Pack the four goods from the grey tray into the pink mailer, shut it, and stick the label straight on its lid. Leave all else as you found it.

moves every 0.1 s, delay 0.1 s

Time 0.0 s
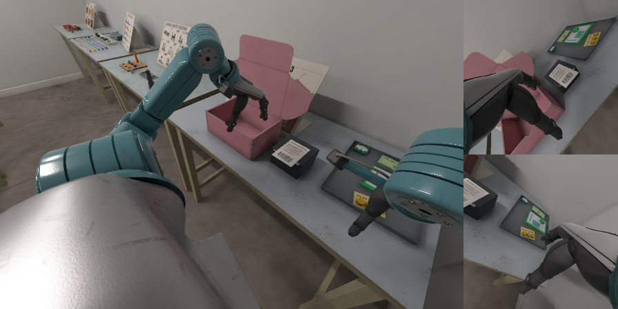C545 R566580287500600500586500551096t515488623i521606624m504606625e589529215 L511574354500600500414500449096t515512623i521394624m504394625e436573338 E559544

hold
B499504502
B497513507
B495525513
B492538519
B490548525
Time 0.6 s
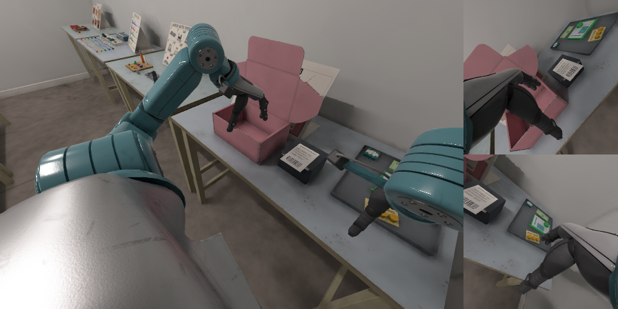C545 R566580287500600500586500551096t515488623i521606624m504606625e590529213 L510574355500600500414500449096t515512623i521394624m504394625e438573336 E559544

B488555529
B486559531
B486561531
B486560531
B487555529
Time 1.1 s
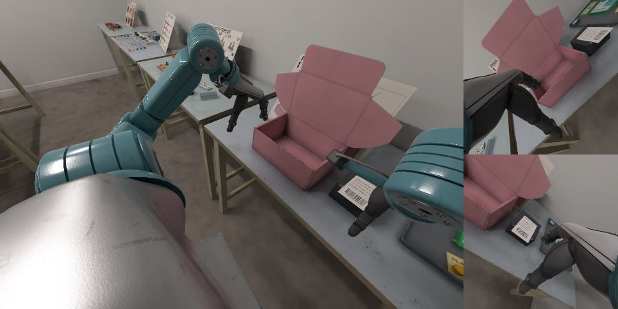C545 R566580287500600500586500551096t515488623i521606624m504606625e591529212 L511574354500600500414500449096t515512623i521394624m504394625e439573336 E559544

B489548526
B492539521
B494528515
B497515508
hold
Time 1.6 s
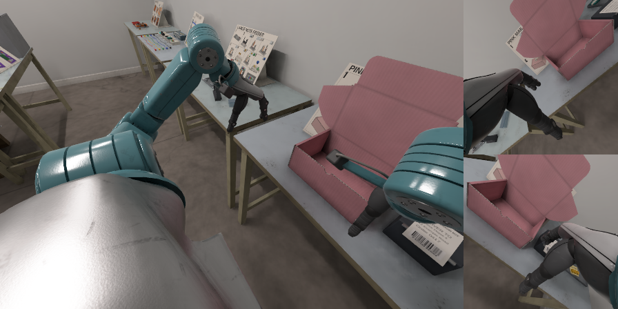C545 R566580287500600500586500551096t515488623i521606624m504606625e589529215 L511574354500600499414500449096t515512623i521394624m504394625e436573337 E559544

hold
hold
hold
hold
hold
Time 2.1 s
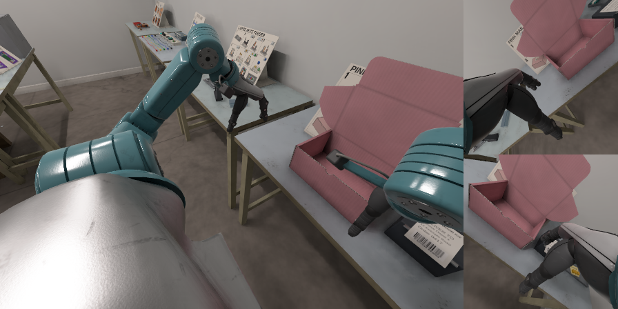C545 R566580287500600500586500551096t515488623i521606624m504606625e589529215 L511574354500600500414500449096t515512623i521394624m504394625e436573338 E559544

hold
E494500
E475501
E445501
E412502
E383502
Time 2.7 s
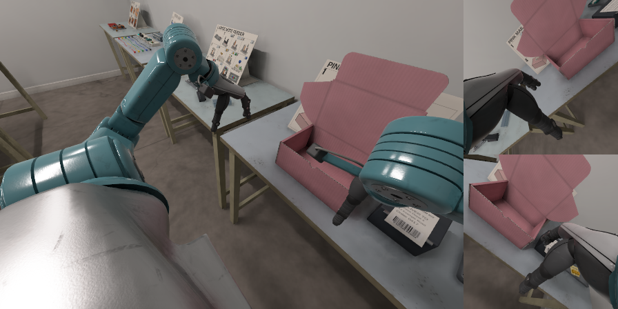C545 R553580298500600500575500566096t515488623i521606624m504606625e589529233 L486574354500600500425500434096t515512623i521394624m504394625e416573324 E548545

E364503
E356503
E361503
E378502
E405502
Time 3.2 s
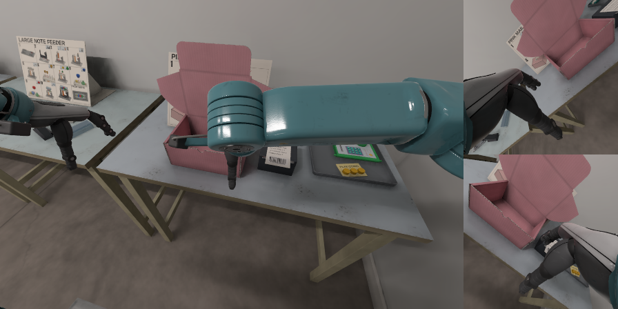C546 R486579316500600500506500600096t515488623i521606624m504606625e558529295 L398573307500600500495500400096t515512623i521394624m504394625e371572236 E503546

E440501
hold
hold
hold
hold
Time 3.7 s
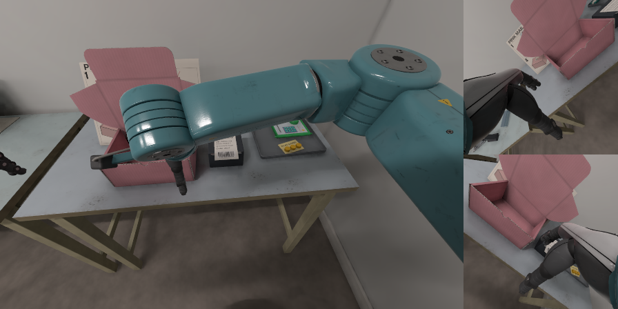C546 R472579313500600500490500600096t515488623i521606624m504606625e546529304 L387573291500600500510500401096t515512623i521394624m504394625e371572216 E494546

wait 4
R500502498497501501500
R501504495494502503500e505501501
R502507493491503505500e508499501
R502508490487504507500e512501502
R502508487483506509500e514503502
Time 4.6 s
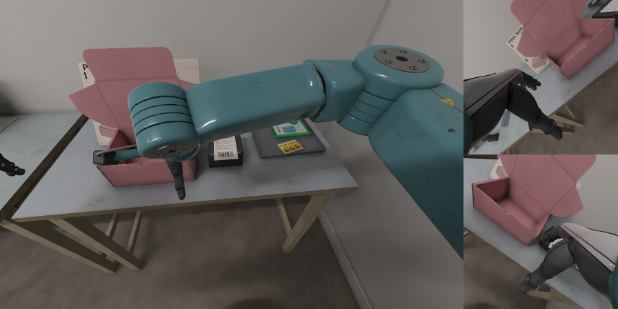C546 R472582308491598484495515599096t515488623i521606624m504606625e550529304 L387573291500600500510500401096t515512623i521394624m504394625e371572216 E494546

R502508483480508511500e517503502
R502506480477511513500e521504502
R501503477473513514500e524506502
R500498476469516515500e527506501
R499491476466519516500e528506500
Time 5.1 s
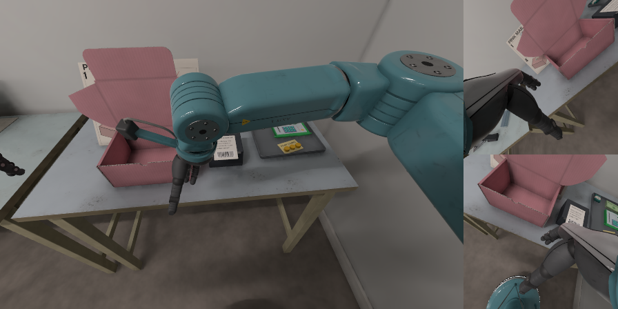C546 R471583295460575448507560580096t515488623i521606624m504606625e561532305 L387573291500600500510500401096t515512623i521394624m504394625e371572216 E494546

R498483478464522517500e531505498
R496475482461526518500e533507497
R496467488457529519500e534508495
R497461498454532518500e536508493
R500455510452534518500e537507490
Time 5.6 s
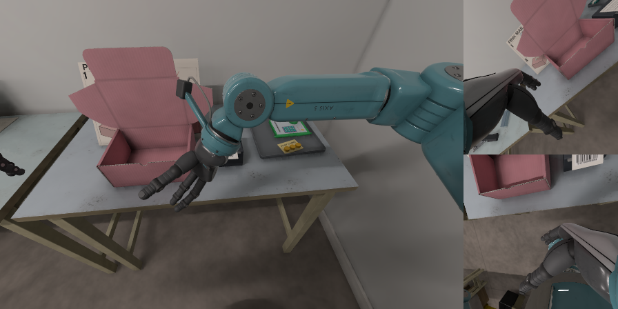C546 R468564290415510448505599512096t515488623i521606624m504606625e578535303 L387573291500600500510500401096t515512623i521394624m504394625e371572216 E494546

R505453522449536517500e538508488
R511454536447538517500e538509486
R518458549446539517500e539509483
R528465558444539517500e537509481
R538475564443540517500e537509478
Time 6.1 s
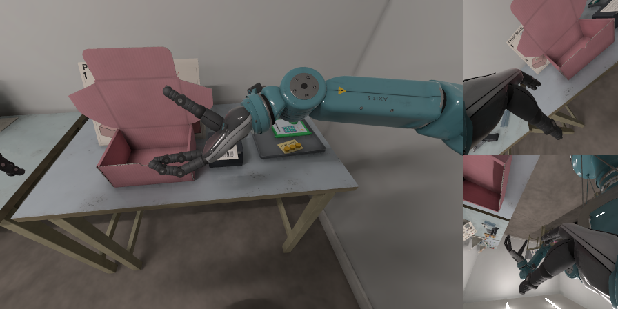C546 R475542312408468522462570440096t515488623i521606624m504606625e597538295 L387573291500600500510500401096t515512623i521394624m504394625e371572216 E494546

R548488568443540516500e536508476
R558500566444539517500e534507474
R567514560445539518500
R575524552447539518500
R582531541450539517500
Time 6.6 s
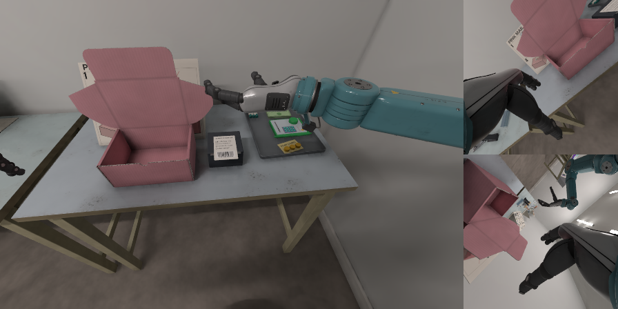C546 R514548350464518592407481467096t515488623i521606624m504606625e615541281 L387573291500600500510500401096t515512623i521394624m504394625e371572216 E494546

R587536528453539517500e530501463
R589537514456539516500e526502462
R586538500459537515500
R580537487463535514500
R571536477466533514500
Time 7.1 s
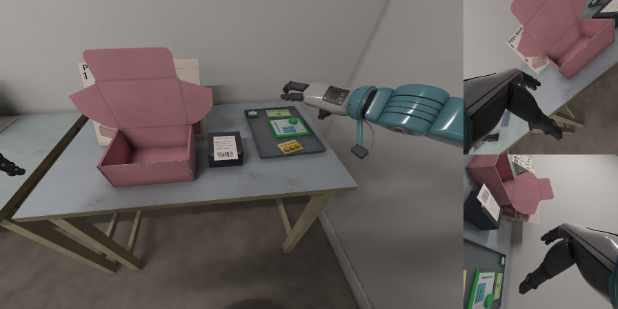C546 R560570350506577563425462554096t515488623i521606624m504606625e628541261 L387573291500600500510500401096t515512623i521394624m504394625e371573216 E494546

R562532470469530513500
R551527466471527512500
R542523464474523510500
R533519465478520509500
R525516468481517507500
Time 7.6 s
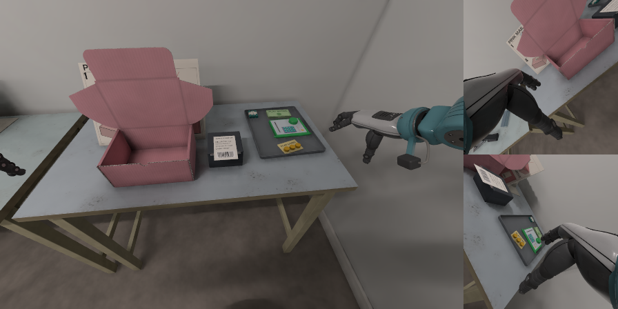C546 R583584330506598517464486592096t515488623i521606624m504606625e633540243 L387573291500600500510500401096t515512623i521394624m504394625e371573216 E494546

R518512472484514506500
R513508478488511505500
R509505484492507504500
R505503491495504502500
R502501496
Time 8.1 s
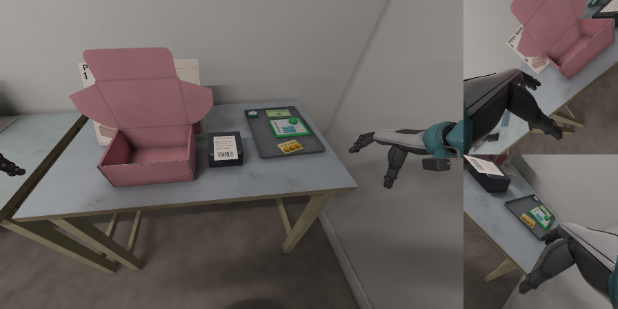C546 R588588321500600501478499598096t515488623i521606624m504606625e634539236 L387573291500600500510500401096t515512623i521394624m504394625e371572216 E494546

hold
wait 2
B503500502
B514501509
B529503519
B543506529
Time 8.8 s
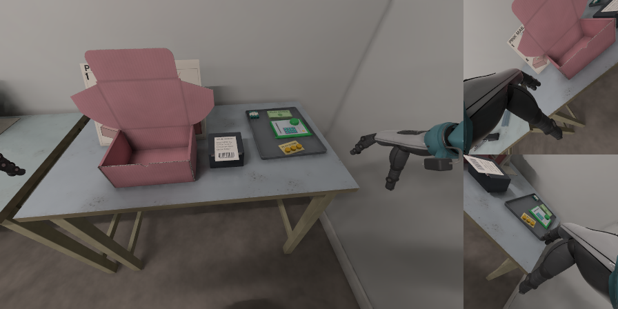C546 R589588321500600501479499598096t515488623i521606624m504606625e633539241 L387573291500600500510500401096t515512623i521394624m504394625e370573218 E494546

B551508535
B554508537
B552507535
B544506530
B531504521
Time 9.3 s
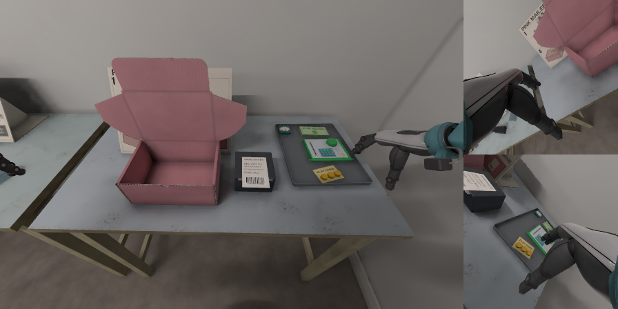C546 R589588320500600500479500598096t515488623i521606624m504606625e634539236 L387573291500600500510500401096t515512623i521394624m504394625e371572215 E494546

R500499498 B514502510
hold
hold
hold
hold
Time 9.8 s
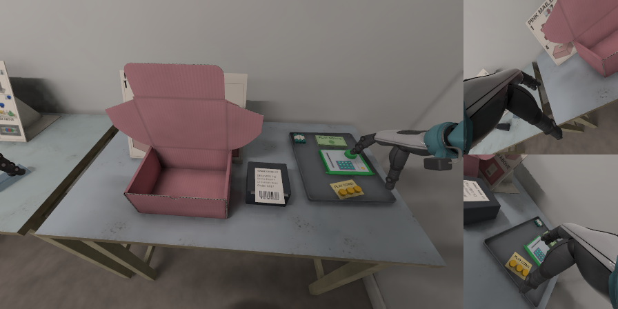C546 R589588321500600500479500598096t515488623i521606624m504606625e634539236 L387573291500600500510500401096t515512623i521394624m504394625e371572216 E494546

hold
hold
R504508504t500504501i500497501m500496500
R507518508t500509501i500491501m500490500
R507530509t500510501i500489501m500488500
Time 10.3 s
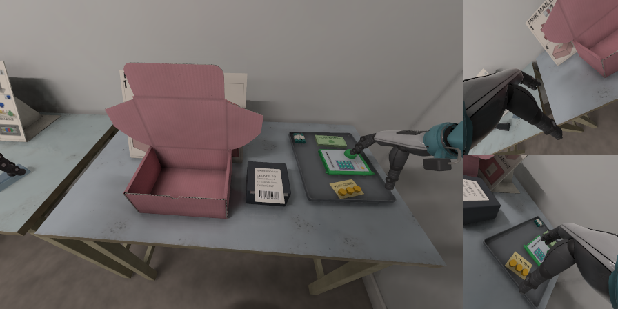C546 R590591322500600500479500598094t515492624i521601625m504602625e634539237 L387573291500600500510500401096t515512623i521394624m504394625e371572216 E494546

R505538506t500513500i500488500m500488500
R503534503t500512500i500489500m500488500
R501523501t500512500i500489500m500488500
R500511500t500513500i500489500m500488500
Rt500512500i500489500m500488500
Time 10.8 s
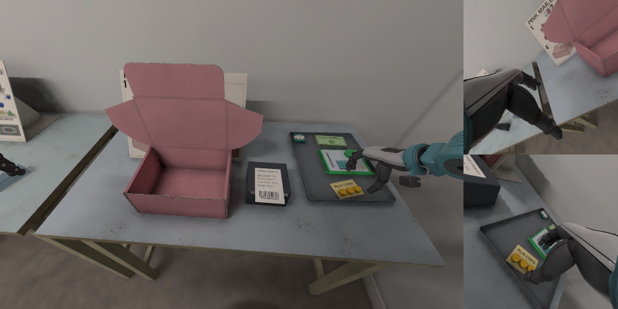C546 R591605324500600500479500598056t515511624i521582626m504582625e634541240 L387573291500600500510500401096t515512623i521394624m504394625e371572216 E494546

Rt500510500i500489500m500489500
Rt500503500i500495500m500495500
Rt500502500i500496500m500496500
Rt500503500
Rt500502500i500497500
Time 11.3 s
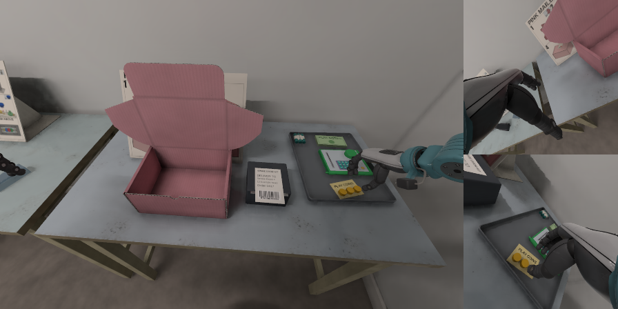C546 R591605324500600500479500598036t515521625i521572626m504571625e634541240 L387573291500600500510500401096t515512623i521394624m504394625e371572216 E494546

R500501500i500499500m500501500
R500506500500499500500m500501500
R500513499i500501500
R500520499
R501525500
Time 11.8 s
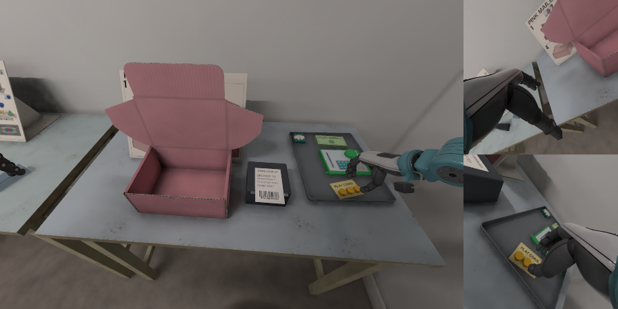C546 R592612324500600500478500597036t515521625i521572626m504572625e634541241 L387573291500600500510500401096t515512623i521394624m504394625e371572216 E494546

R500523500
R500518500
R500511500
R500507500
R500504500
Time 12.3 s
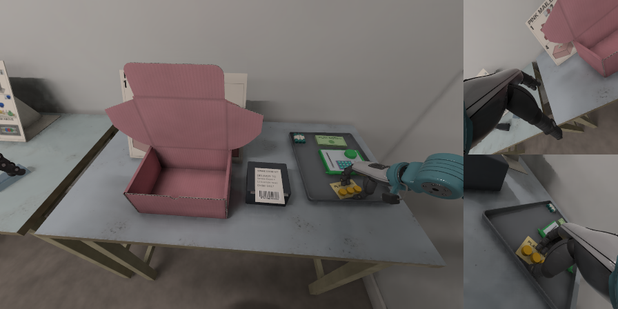C546 R592618324500600501478499597035t515521625i521571625m504572625e633543243 L387573291500600500510500401096t515512623i521394624m504394625e371572216 E494546

hold
hold
R500503499t500505500i500496500m500495500
R500502499
Rt500505500i500495500m500495500
R501501499t500505500i500495500m500495500
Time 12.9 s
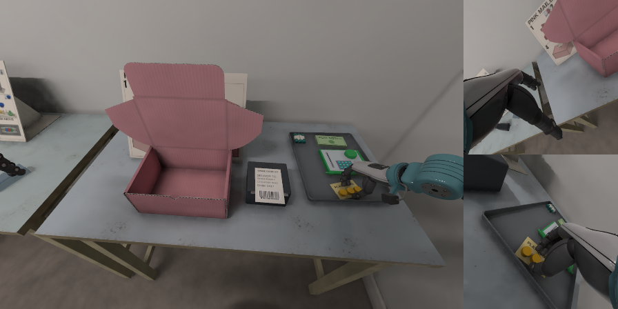C546 R591618324500600501478499597027t515525625i521568625m504567625e633543243 L387573291500600500510500401096t515512623i521394624m504394625e371572216 E494546

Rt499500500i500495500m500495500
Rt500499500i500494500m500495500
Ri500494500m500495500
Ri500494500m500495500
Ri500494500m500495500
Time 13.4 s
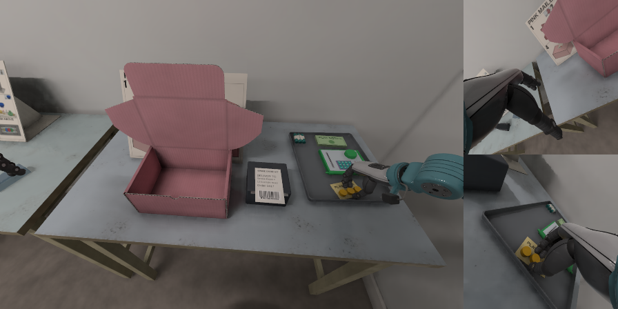C546 R592618324500600501478499597020t515525625i521561626m504558625e633543243 L387573291500600500510500401096t515512623i521394624m504394625e371572216 E494546

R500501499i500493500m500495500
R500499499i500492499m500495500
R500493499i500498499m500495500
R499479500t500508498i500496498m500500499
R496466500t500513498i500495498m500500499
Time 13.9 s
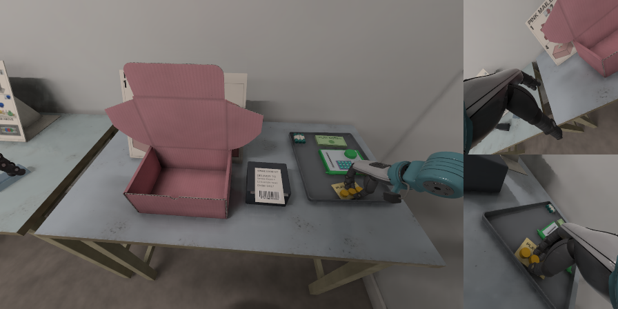C546 R591614324500600500478500598016t515524625i521556626m504553625e634542242 L387573291500600500510500401096t515512623i521394624m504394625e371572216 E494546

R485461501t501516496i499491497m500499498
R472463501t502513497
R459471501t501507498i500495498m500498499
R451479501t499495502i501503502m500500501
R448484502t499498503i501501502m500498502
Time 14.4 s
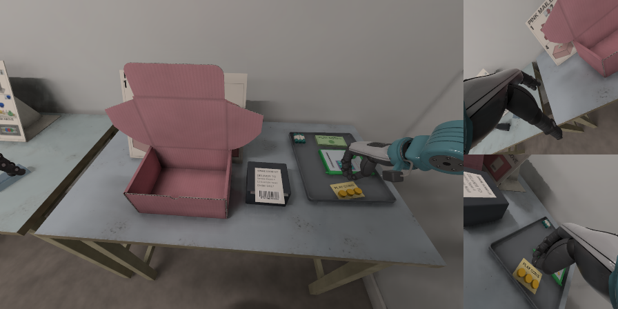C546 R573596324500600500478500598001t515535623i521551625m504552624e632542249 L387573291500600500510500401096t515512623i521394624m504394625e371572216 E494546

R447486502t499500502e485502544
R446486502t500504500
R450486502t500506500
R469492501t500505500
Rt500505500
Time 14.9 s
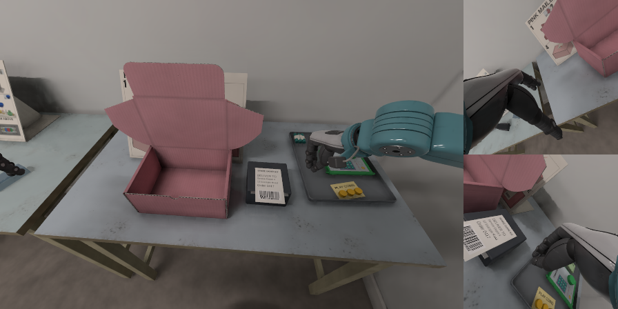C546 R551590325500600500478500598000t515539625i522551626m504550626e623543270 L387573291500600500510500401096t515512623i521394624m504394625e371572216 E494546

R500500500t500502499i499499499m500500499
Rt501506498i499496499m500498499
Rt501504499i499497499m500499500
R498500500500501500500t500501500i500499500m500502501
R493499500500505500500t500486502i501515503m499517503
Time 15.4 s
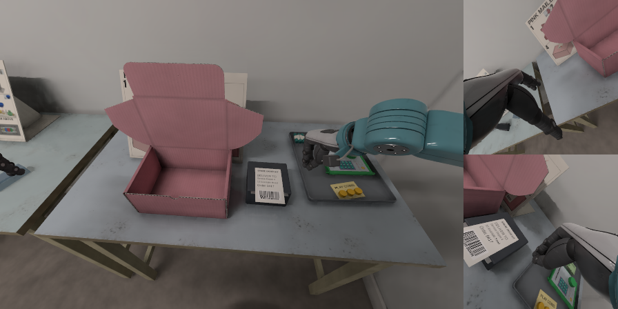C546 R550590325500600500479500598000t515539625i521550626m504551626e623543270 L387573291500600500510500401096t515512623i521394624m504394625e371572216 E494546

R486498501500509500500t500466501i502535503m499536502
R480497502500514500500t500458499i500542500m500543499
R476496502500517500500i499531498
R476496502500518500500i499518496m501516497
R484497501500519499500i500512497
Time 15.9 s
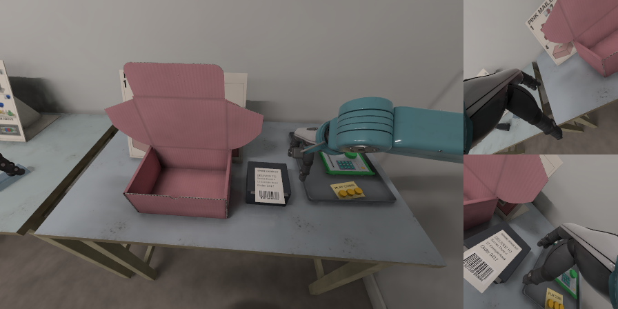C546 R540589326500600500504500600082t515497624i521591628m504596626e611543284 L387573291500600500510500401096t515512623i521394624m504394625e371572216 E494546

R499499500500519499500
R513501499500519500500
R522502498500518500500e505499496
R526503498500518500500e508498493
R528503498500518500500
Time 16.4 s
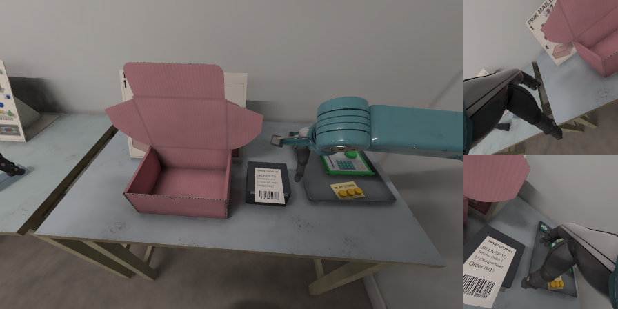C546 R548589325500600500540500592088t515495624i521598626m504598625e609544287 L387573291500600500510500401096t515512623i521394624m504394625e371572216 E494546

R528504498500519500500
R527503498500519499500
R527503498500518499500
R527503498500518500500e508498492
R527503498500519500500e509494492
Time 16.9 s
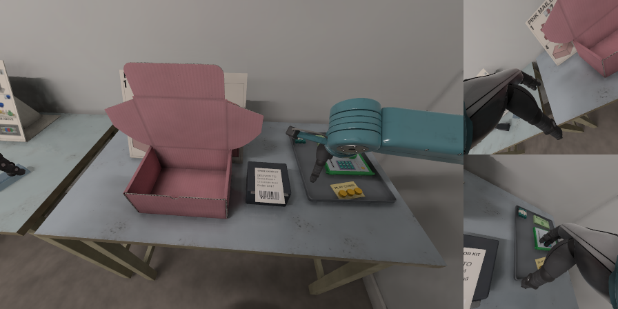C546 R562591324500600500569500573088t515495624i521598626m504598625e614544282 L387573291500600500510500401096t515512623i521394624m504394625e371572216 E494546

R527502498500519500500e508491492
R527502498500519500500e507491492
R527503498499518500500e507493492
R528503499499518499500e507495492
R527503499500518499500e507495492
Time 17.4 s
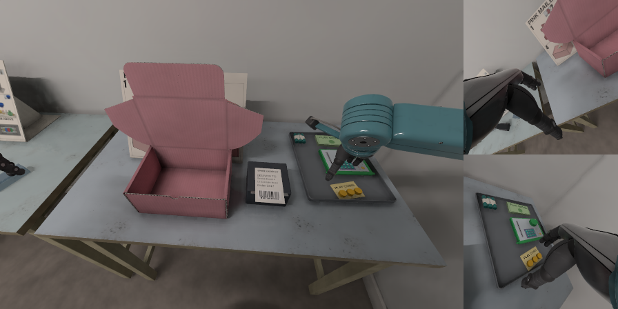C546 R576592323500600500587500548088t515495624i521598626m504598625e618540277 L387573291500600500510500401096t515512623i521394624m504394625e371572216 E494546

R527504498500519500500e505495493
R527506498500519500500
R526511498500517500500
R522520498500512500500
R516526499500507499500
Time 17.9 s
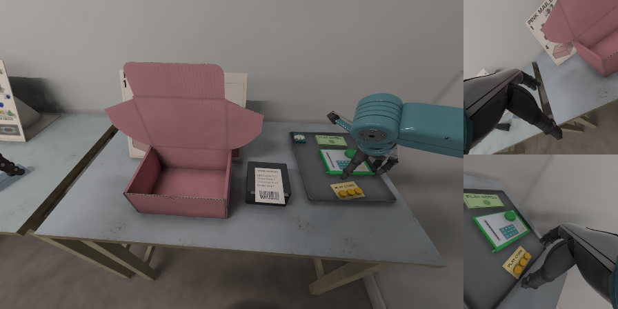C546 R589598322499600500598501520088t515495624i521598626m504599625e621541273 L387573291500600500510500401096t515512623i521394624m504394625e371572216 E494546

R508525500500503499500
R502518500
hold
hold
hold
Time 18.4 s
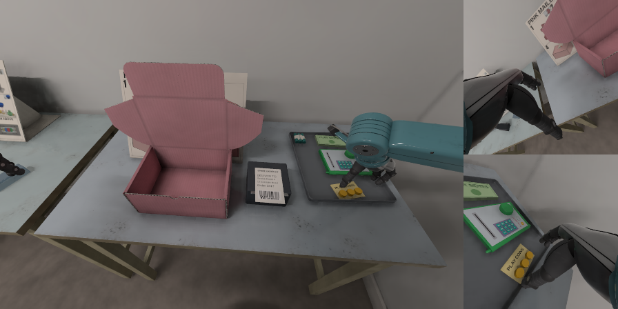C546 R591605322500600500599500517088t515495624i521598626m504599625e621544273 L387573291500600500510500401096t515512623i521394624m504394625e371572216 E494546

R500500500
R500501500
R500506500
R499512501
R499520501
R499525500
R499524500e497504504
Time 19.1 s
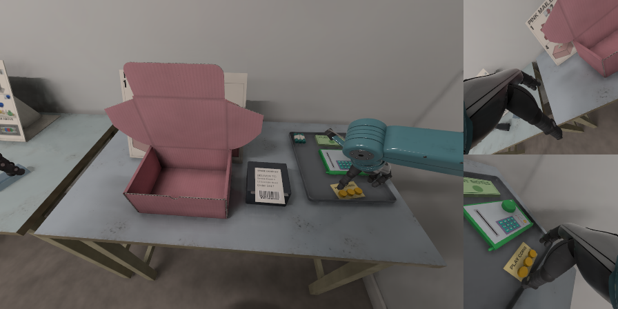C546 R591613322500600500599500517088t515495624i521598626m504599625e620547274 L387573291500600500510500401096t515512623i521394624m504394625e371572216 E494546

R500518500e497503503
R500512501
R500508500
R500504500
hold
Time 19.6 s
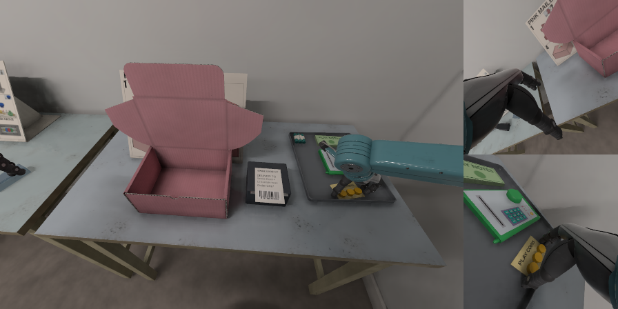C546 R591619323500600500599500517088t515495624i521598626m504598625e619548275 L387573291500600500510500401096t515512623i521394624m504394625e371572216 E494546

R500501500500499500500m500500501
hold
Rt501503501m500497501
Rt501507500i500497499m500495500
R500500500t500506500
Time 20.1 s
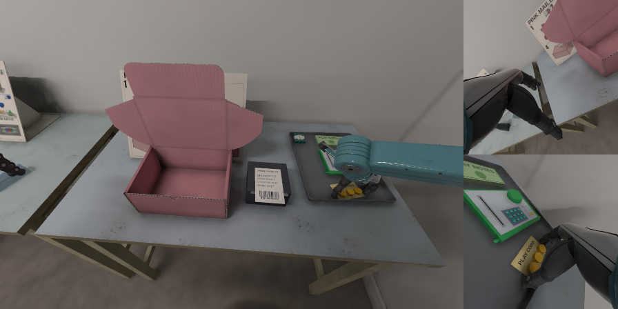C546 R591619323501600500598499518082t515499624i521596625m504597625e619548275 L387573291500600500510500401096t515512623i521394624m504394625e371572216 E494546

R500499500t500504500i500496500m500495500
R500498500t500506500i500494500m500495500
Rt500506500i500494500m500495500
Ri500495500m500495500
Rt500505500i500494500m500495500
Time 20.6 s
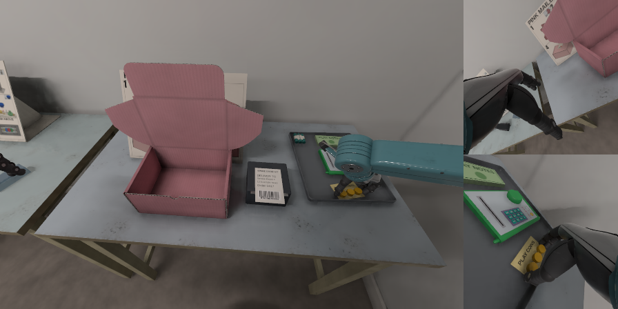C546 R591618323501600500598499518069t515505624i521588625m504590625e619548275 L387573291500600500510500401096t515512623i521394624m504394625e371572216 E494546

Rt499500500i500494500m500499500
Rt500505500i500498500m500499500
Rt500510500i500496500m500498500
Rt501515500i500494500m500496500
hold
Rt501514500i499492500m500494500
R500500500
R500497500
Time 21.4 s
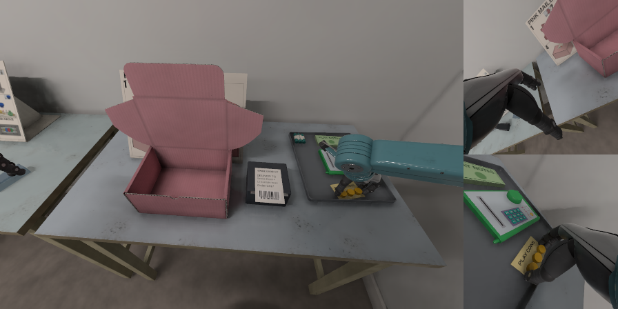C546 R591618322501600500598499518068t515506624i521588625m503590625e619548275 L387573291500600500510500401096t515512623i521394624m504394625e371572216 E494546

R500493500
R500488500
R500483500
R500483500
R500486500
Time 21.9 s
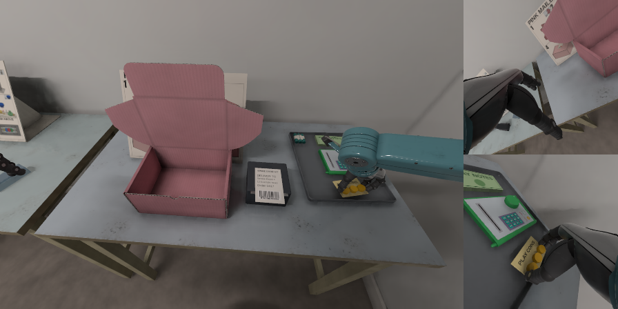C546 R591612323500600500598500518068t515506624i521588625m503590626e620546274 L387573291500600500510500401096t515512623i521394624m504394625e371572216 E494546

R500492500
hold
R500499500
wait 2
R500496500
R499489500
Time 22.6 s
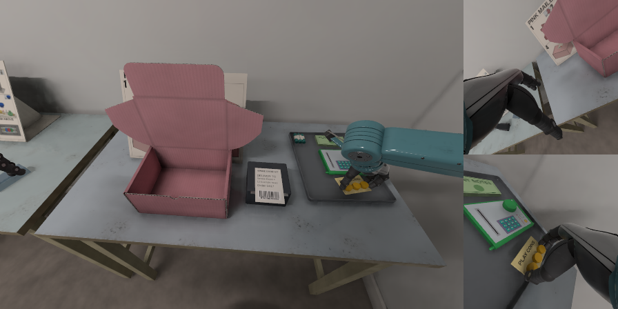C546 R591609322501600500598500518068t515506624i521588625m503590626e620545274 L387573291500600500510500401096t515512623i521394624m504394625e371572216 E494546

R489480500
R477474501500498500500e490490514
R463475502500493500500e483484522
R454480503500487500500e477478526
R449484503500483500500e473472527
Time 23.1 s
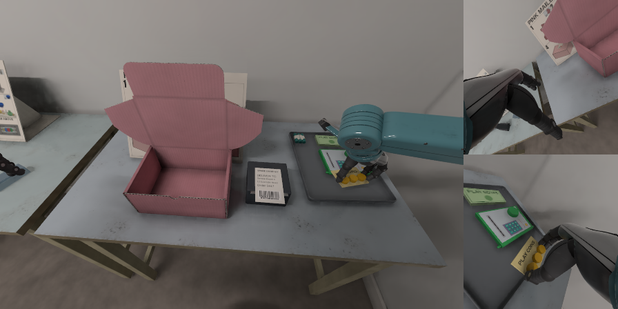C546 R579598323500600501597499524068t515506624i521588625m503590626e614538281 L387573291500600500510500401096t515512623i521394624m504394625e371572216 E494546

R449486502500481500500e470468525
R449487502500481500500e466466523
R449487503500481500500e466471520
R449486503499480500500e466482518
R449486502499480501500e469489515
